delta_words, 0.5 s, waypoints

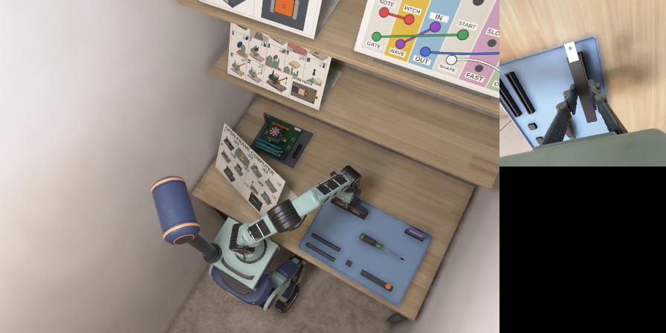R 105 1714 591, -1 100 -1, 54 1 84, 25. Base. Camera 1800, -18 89 42, 98 19 0

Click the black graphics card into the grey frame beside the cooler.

R left 17 up 44 away 51 tipaway 1 tipright 3 close 11
